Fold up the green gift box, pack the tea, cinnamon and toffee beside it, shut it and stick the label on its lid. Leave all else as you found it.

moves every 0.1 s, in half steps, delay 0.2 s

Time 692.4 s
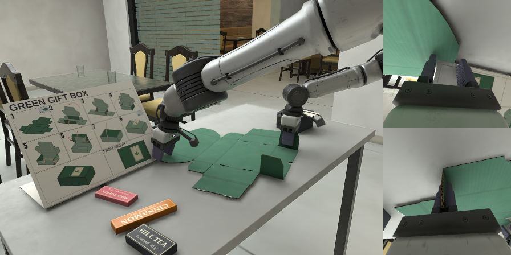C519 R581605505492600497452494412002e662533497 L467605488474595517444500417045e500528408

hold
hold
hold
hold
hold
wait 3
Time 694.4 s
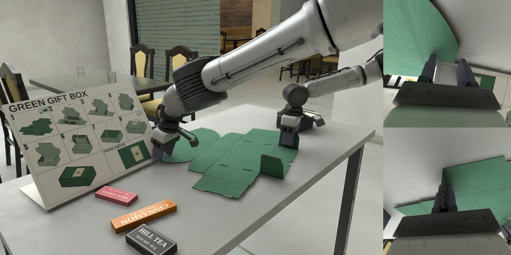C519 R581605505493600497452494412002e662533497 L467605488474595517444500417045e500528408

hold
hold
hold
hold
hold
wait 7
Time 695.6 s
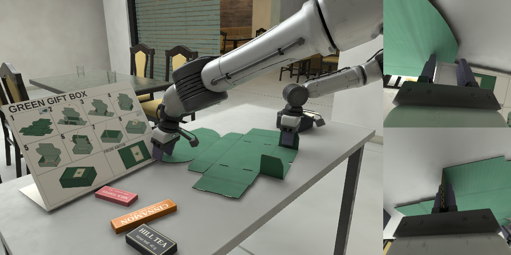C519 R581605505493600497452494412002e662533497 L467605488474595517444500417045e500528408

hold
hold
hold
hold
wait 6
R507500488503502492500 L504500501
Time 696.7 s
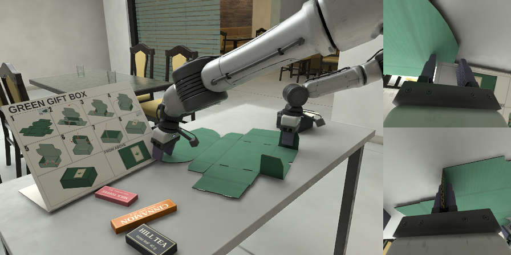C519 R581605505492600497452494412002e662533497 L467605488474595517444500417045e500528408

R512500474506506485500 L508500503
R513500462505510489500 L510498503
R512502457501512496500 L512498504
R513502452500514500500 L512498507
R512502447500514500500e510508497 L512500507
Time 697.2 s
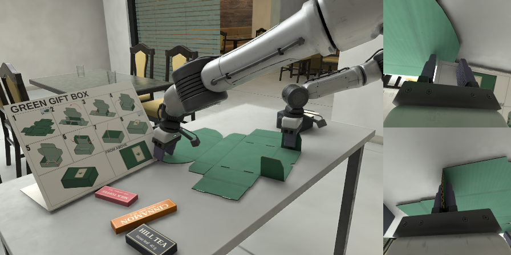C519 R583605502499600500449500414002e661533497 L468605489474595517444500417045e500528408

R509500444500516500500 L510500507
R507500443500516500500 L508500506
R505502442500516500500 L507500508
R504502444500516500500 L505500506
R502500447500516500500 L505500506
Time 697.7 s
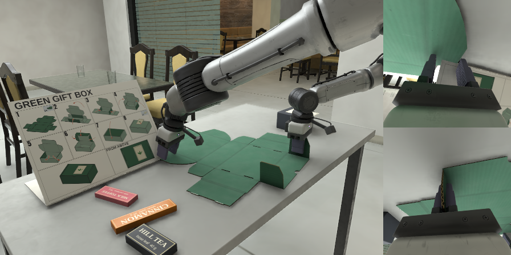C519 R586605487500600501439500421002e664536496 L471605490474595517444500417045e501528409

R500502453499514502500 L505500504
R500502460500512500500 L505500504
R499502467500512500500 L504500505
R500502480
L502500501
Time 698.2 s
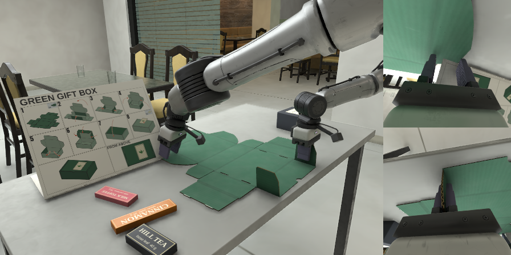C519 R586605474500600500430500429002e664541493 L473605492474595517444500417045e501528410

hold
hold
hold
hold
hold
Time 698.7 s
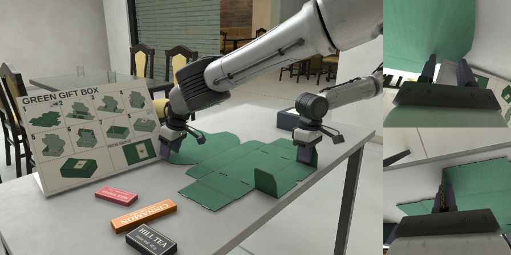C519 R586605471500600500428500431002e663542492 L473605492474595517444500417045e502528411

L503502500
hold
hold
L500500500
hold
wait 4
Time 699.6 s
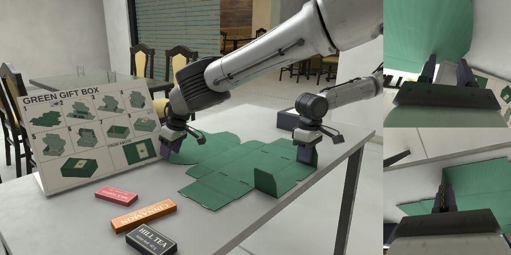C519 R586605471500600500428500431002e663542492 L473605492474595517444500417045e502529411

hold
hold
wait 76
R500500500500504500500 L499500502500482500500
R500500500500506500500 L499502502500468500500
L499502504500474500500
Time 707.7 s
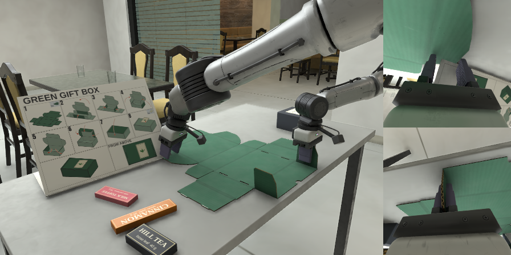C519 R586605471500600500428500431002e663542492 L473605492474595517444500417045e502529411

R502500501 L493502502
R507500500 L486502499
R514502498 L479504495
R521504495 L476504492
R526506495 L472504487
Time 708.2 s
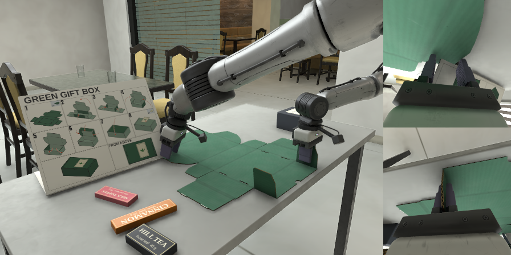C519 R586605471499600500427499432002e664542492 L473605493472595513458500409046e505529414

R526506495499506494500
L472504487
hold
hold
hold
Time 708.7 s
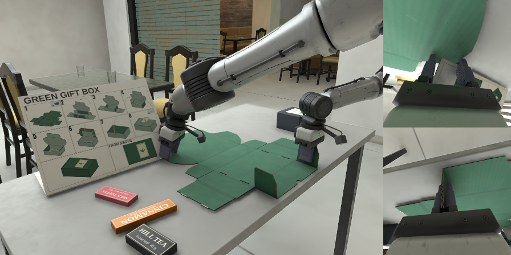C519 R587605471495600500427496432002e666542492 L472606493473595514456501410046e505529414

hold
hold
hold
hold
hold
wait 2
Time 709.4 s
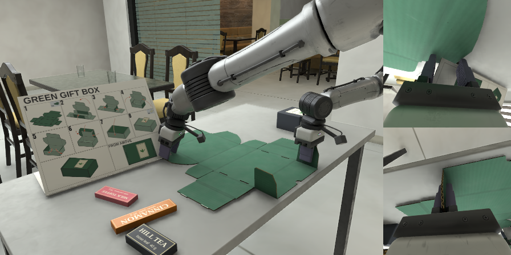C519 R586605471494600500427496432002e666542492 L472606493473595513457500410046e505529414

hold
hold
hold
hold
hold
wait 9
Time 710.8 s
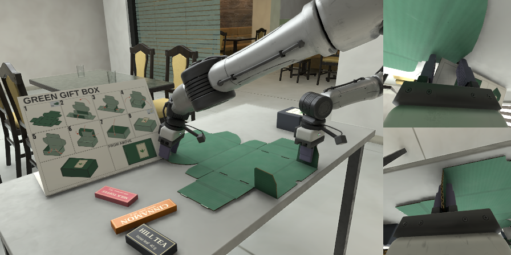C519 R586605471494600500427496431002e666542492 L472606493473595513457500410046e505529414

hold
hold
hold
hold
hold
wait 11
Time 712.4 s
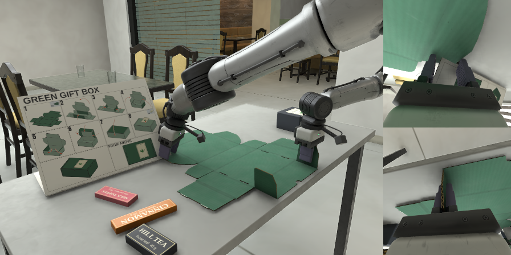C519 R586605471494600500427496431002e666542492 L472606493473595513458500409046e505529414

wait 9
L477504491502500501497
L477504491502500501497
hold
hold
L476504492
hold
